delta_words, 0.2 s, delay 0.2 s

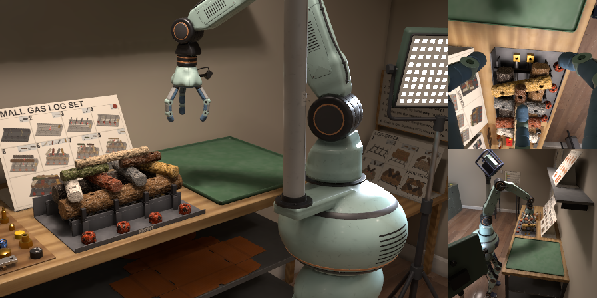R -105 385 1567, -2 100 1, 25 1 -97, 93, tips 0 -55 147, 47 27 146, -47 27 147. Base. Camera 636, 1 30 95, 100 -3 0

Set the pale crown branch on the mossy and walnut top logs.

R right 68 down 19 away 63 tipnear 1 cw 10 tipright 1 open 1t500500500i500500500m501500500
